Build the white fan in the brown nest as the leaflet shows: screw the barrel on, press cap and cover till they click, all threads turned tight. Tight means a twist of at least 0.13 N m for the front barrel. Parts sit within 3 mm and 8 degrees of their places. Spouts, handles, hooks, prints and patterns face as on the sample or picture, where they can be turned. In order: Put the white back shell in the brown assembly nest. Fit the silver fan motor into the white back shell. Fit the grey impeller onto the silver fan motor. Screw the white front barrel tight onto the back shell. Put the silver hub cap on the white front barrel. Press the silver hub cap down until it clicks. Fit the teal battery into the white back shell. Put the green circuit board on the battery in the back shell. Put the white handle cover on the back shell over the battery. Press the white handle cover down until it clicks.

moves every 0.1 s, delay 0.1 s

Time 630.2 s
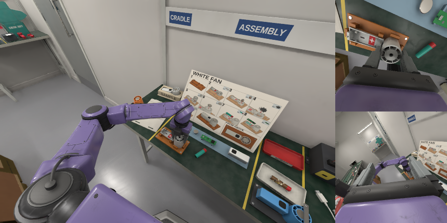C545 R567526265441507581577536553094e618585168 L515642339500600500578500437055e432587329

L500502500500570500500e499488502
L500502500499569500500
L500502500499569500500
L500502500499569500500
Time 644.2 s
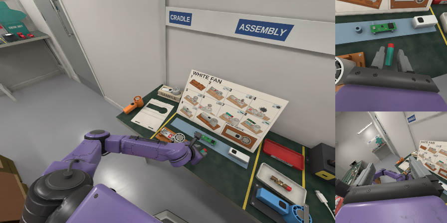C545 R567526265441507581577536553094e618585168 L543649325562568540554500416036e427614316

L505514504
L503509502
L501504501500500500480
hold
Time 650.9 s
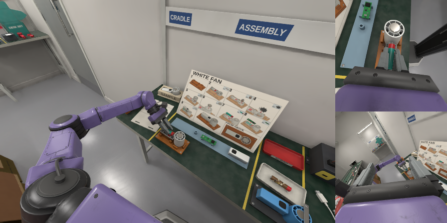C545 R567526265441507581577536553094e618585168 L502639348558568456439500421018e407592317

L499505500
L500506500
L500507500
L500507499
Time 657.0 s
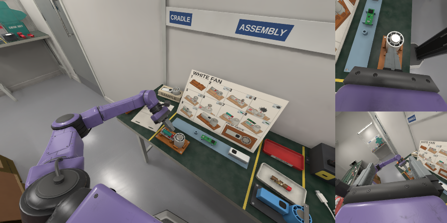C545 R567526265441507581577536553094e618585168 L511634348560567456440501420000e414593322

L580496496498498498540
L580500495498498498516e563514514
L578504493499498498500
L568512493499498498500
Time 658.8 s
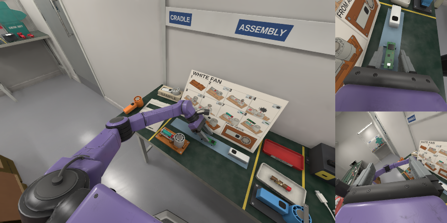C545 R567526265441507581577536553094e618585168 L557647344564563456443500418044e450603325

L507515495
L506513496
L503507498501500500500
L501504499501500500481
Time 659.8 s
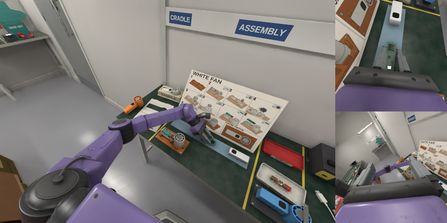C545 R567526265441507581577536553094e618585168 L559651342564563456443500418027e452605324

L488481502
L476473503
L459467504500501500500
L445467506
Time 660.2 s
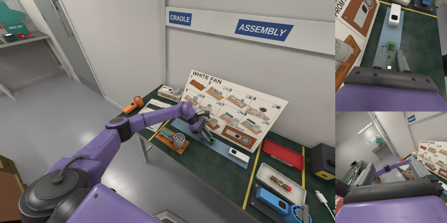C545 R567526265441507581577536553094e618585168 L554645343564563457443501418027e444602326

L435467507499502500500
L430468508499502500500
L428468508
L428470508500502500500e446484487
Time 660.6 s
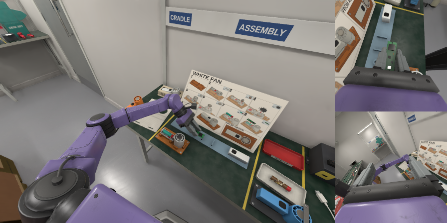C545 R567526265441507581577536553094e618585168 L534634345563563456442501418027e425596325

L431474507500502500500e450482485
L435481506e457485484
L445493505499502500500
L456506505499502500500
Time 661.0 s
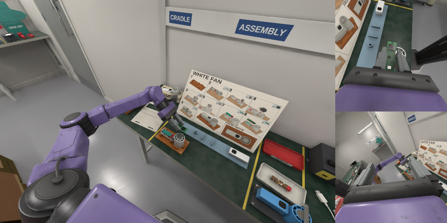C545 R567526265441507581577536553094e618585168 L511626348563564455441501419027e410591319

L471519503
L483528502
L492532501
L497531501
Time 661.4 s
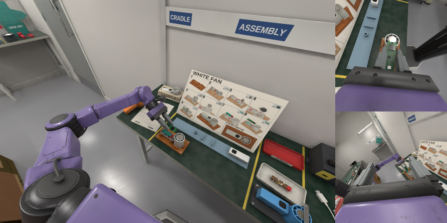C545 R567526265441507581577536553094e618585168 L502632348562563454440501420027e406591317

L499525500
L500517500
hold
hold
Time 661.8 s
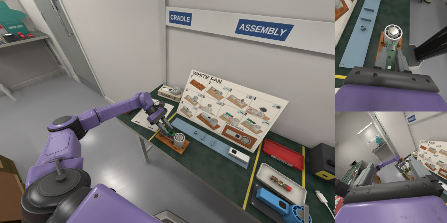C545 R567526265441507581577536553094e618585168 L501640349562563454440500420027e407593317

L500501500
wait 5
L500501499
L501503499
L501505499
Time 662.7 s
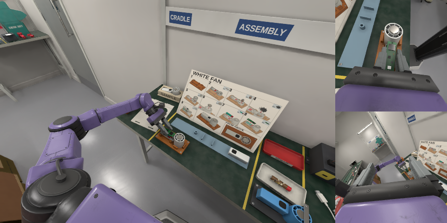C545 R567526265441507581577536553094e618585168 L501640349562563454440500420027e407593317

L501507500
L501507500
L500507500
L500506500
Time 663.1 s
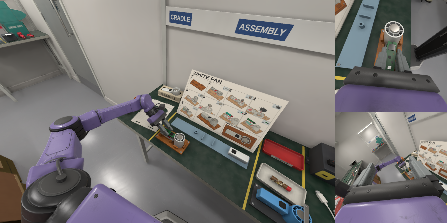C545 R567526265441507581577536553094e618585168 L502643348562563454440500420027e407594317

hold
hold
hold
hold
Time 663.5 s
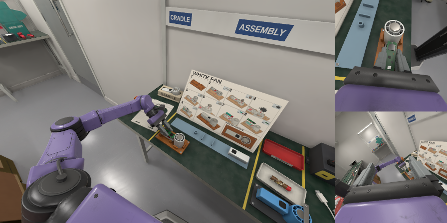C545 R567526265441507581577536553094e618585168 L502643349562563454440501420027e407594317

L500501500
L500500500500500501517
hold
hold
hold
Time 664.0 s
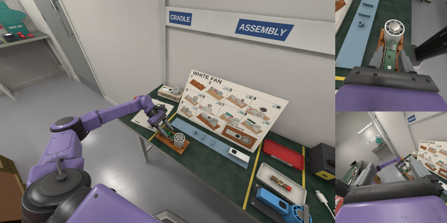C545 R567526265441507581577536553094e618585168 L502643348562563454440500420044e407594317

L500498500
L500495500
L502489500
L508479498501500500500
L517470494501500501500
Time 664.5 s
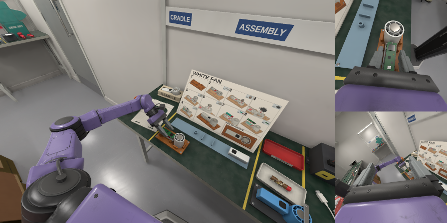C545 R567526265441507581577536553094e618585168 L502641348562563454440500420044e407593317

L534470488502500502500
L551476483503500504510
L565487479504500505500e539508518
L572495478504499505500
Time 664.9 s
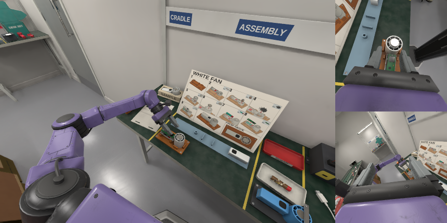C545 R567526265441507581577536553094e618585168 L513633345560566455440500420054e414592322

L575500476504499505500
L575502476504499505500
L575502476504499505500
L575502476504499505500
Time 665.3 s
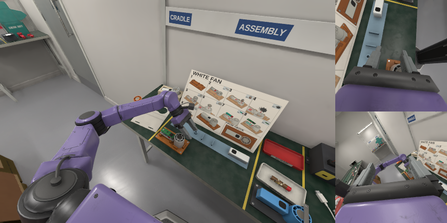C545 R567526265441507581577536553094e618585168 L538632337556572458440500420054e433595327

L576502476504499505500
L576502476505499505500
L576503476505499505500e575495493
L574504476505499505500
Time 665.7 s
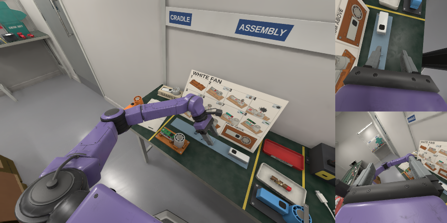C545 R567526265441507581577536553094e618585168 L562633329551577462441500419054e456593328

L567510478504499504500
L558516481504499503500
L542524486503499502500
L528528491
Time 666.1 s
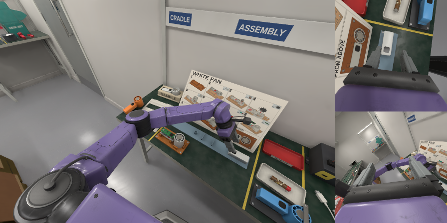C545 R567527265441507581577536553094e618585168 L584636322548581465441500419054e478592322

L514526496
L506520498
L501512499500500500500
L500505500
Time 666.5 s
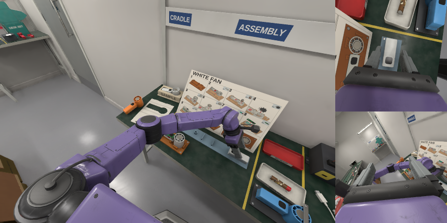C545 R567527265441507581577536553094e618585168 L590644320547582466441501419054e482595319

hold
hold
hold
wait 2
L502509499
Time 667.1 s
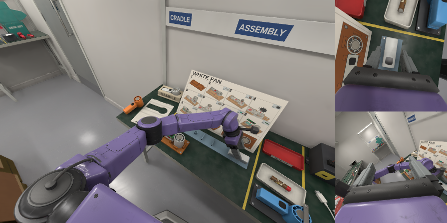C545 R567526265441507581577536553094e618585168 L590645320547582466441500419054e483595319

L504516497500499500500
L505520496
L504517497
L503510498
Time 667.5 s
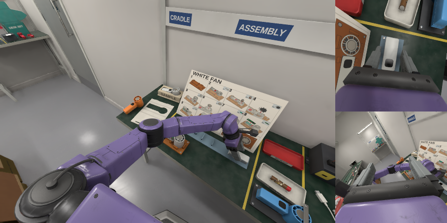C545 R567526265441507581577536553094e618585168 L591650320547582467442500419054e484597317

L501505499500500500480
hold
hold
hold
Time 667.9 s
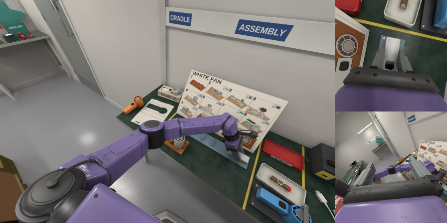C545 R567526265441507581577536553094e618585168 L591651319547582467442500419037e485597316

L500499501
L499496501500499500496
L497490502500496500500
L489482506500487500500
L479475511500477500500
L465474517500463500500e441501528
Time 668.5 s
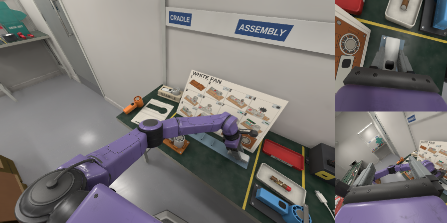C545 R567527265441507581577536553094e618585168 L590648320549582471448500414036e478597320

L454476521500453500500e434501525
L447479523500446500500e435499520
L444480524499443500500e444496514
L443482525499442500500e455494509
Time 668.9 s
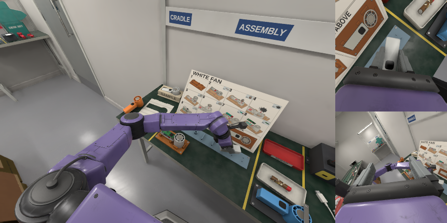C545 R567526265441507581577536553094e618585168 L575640327557582499498501400036e458596327

L442482525499441500500
L441482525500441500500
L439482525500441500500
L437483524500441501500
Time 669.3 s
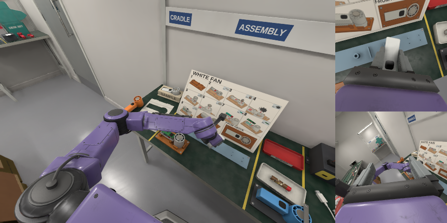C545 R567526265441507581577536553094e618585168 L556634335547582534559500419036e446593329

L436483523500440501500
L436483521500440501500
L435483520500440501500
L435483519500440501500e499471504
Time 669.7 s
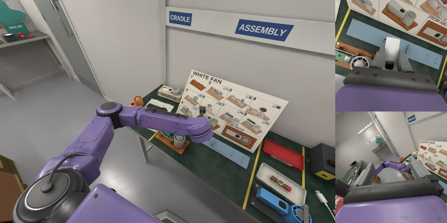C545 R567526265441507581577536553094e618585168 L535628343516582555596499473036e444584331

L434483517499441501500e499473502
L435485516499441501500
L437489514499443501500
Re500500499 L445500510499449501500e492478500
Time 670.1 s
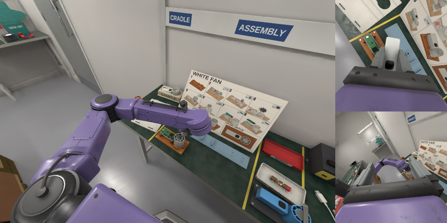C545 R567527265441507581577536553094e617586167 L514624348479582553593499538036e442576332

Re501500500 L454510508499457501500e492484500
L467521505499468501500
L479528504499479501500
L489533502
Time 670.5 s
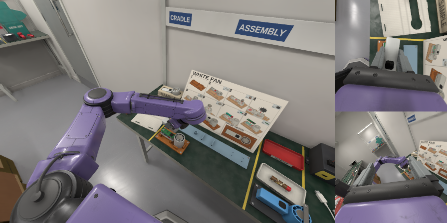C545 R567526265441507581577536553094e618585167 L499626351457582538565499576036e439573332

L495533501500495500500
L498526500
L500518499
L500510499
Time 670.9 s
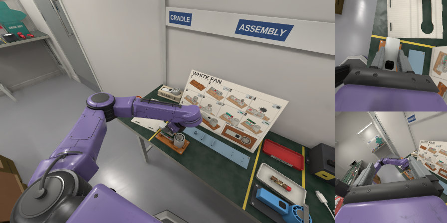C545 R567526265441507581577536553094e618585167 L497636351454582534560500580036e439579331

hold
L500501500
hold
hold
hold
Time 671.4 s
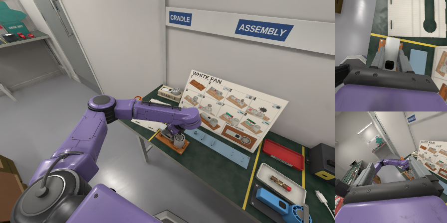C545 R567526265441507581577536553094e618585167 L497638351454582534560500580036e439580331

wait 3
L501501499
L502502499
L502504498
L502505498
L501506499
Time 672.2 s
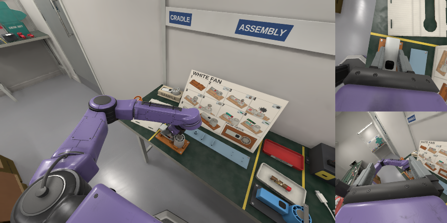C545 R567526265441507581577536553094e618585167 L498639351454582534560500580036e440580331

L501506500
L500507500
L500507500
L500507500
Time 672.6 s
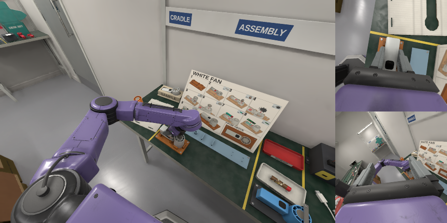C545 R567526265441507581577536553094e618585167 L498641351454582534560500580036e440582331

L500506500500501500500
L500506500
L500506500
L500506500
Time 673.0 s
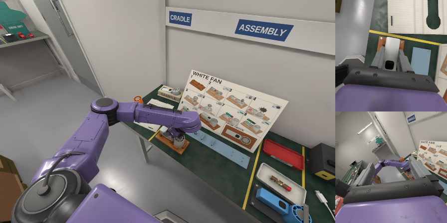C545 R567526265441507581577536553094e618585167 L498643351455582535560500580036e440583331

L500506500
L500505500
hold
hold
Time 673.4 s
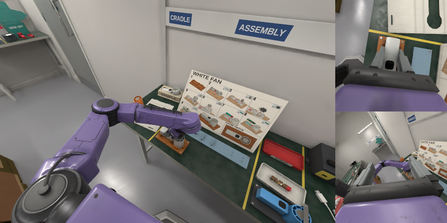C545 R567526265441507581577536553094e618585168 L498644351454582535560500580036e441584331

hold
L499502500
L499500500499500500510
L499500500499500500508
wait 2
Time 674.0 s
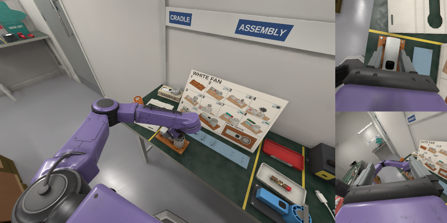C545 R567526265441507581577536553094e618585167 L498644351454582534560500580044e441584331

L500498499
L500494500
L499489501
L498485502
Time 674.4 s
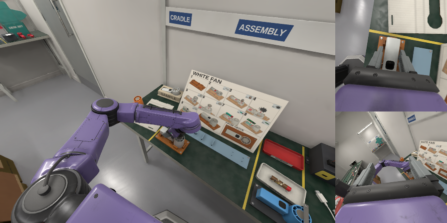C545 R567526265441507581577536553094e618585167 L498643351454582534560500580044e440583331

L498485501501499500500
L499489501
hold
L500498500500500500500
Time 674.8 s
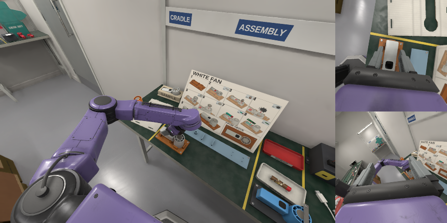C545 R567526265441507581577536553094e618585167 L498639351454582535560500580044e440580331

hold
L499500500500500500468
hold
hold
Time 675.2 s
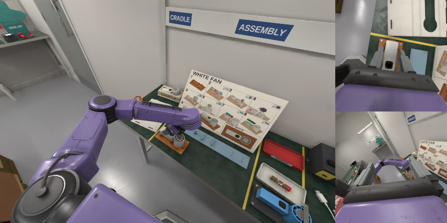C545 R567526265441507581577536553094e618585167 L498639351454582535560500580013e440580331

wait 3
L500503500
L500508500
L500513500
L500515500
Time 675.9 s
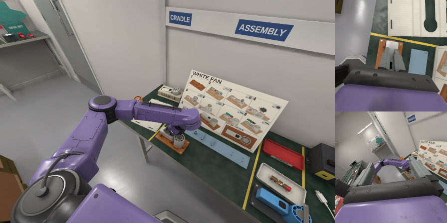C545 R567526265441507581577536553094e618585167 L498640351454582535560499580012e440581331

L500518500
hold
hold
hold
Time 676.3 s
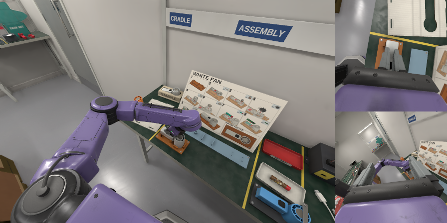C545 R567527265441507581577535553094e618585169 L498641353454581536560498580012e441582333

L500500502
L499497501
L499494501
L499489499
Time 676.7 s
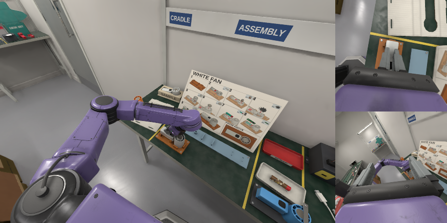C545 R567526265441507581577536553094e618585167 L498640351453581535560500580012e440580331

L499479495499500498500
L500469491499500498500
L501460484497500496500
Re500501500 L502457477496500494540e490471499
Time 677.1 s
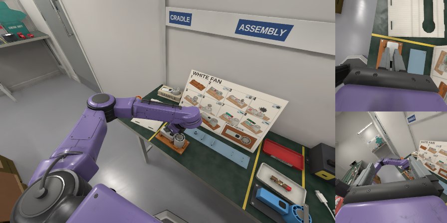C545 R567526265441507581577536553094e618585168 L498633350455583534560499580012e439575332

L502460470495500492540e489471498
L502468469495499492539e489478498
L501478475496499494500
L501488483497499496500
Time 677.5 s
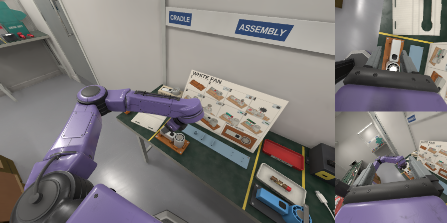C545 R567527265441507581577536553094e618585167 L498621341462588530560498580052e435568331

L501495492498500498500
hold
L500500500
hold
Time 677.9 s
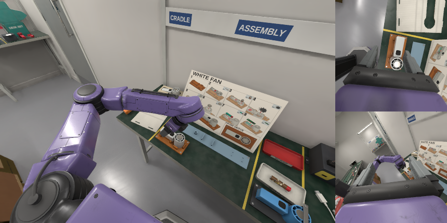C545 R567527265441507581577536553094e618585167 L499619338465589528560498580070e434568331

hold
hold
hold
hold
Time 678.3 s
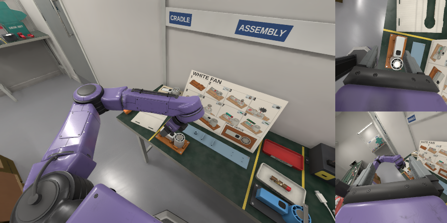C545 R567527265441507581577536553094e618585167 L499619338465589528560498580070e434568331

hold
hold
hold
hold
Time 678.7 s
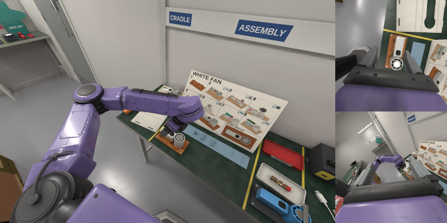C545 R567527265441507581577536553094e618585167 L499619338465589528560498580070e434568331

hold
hold
hold
hold
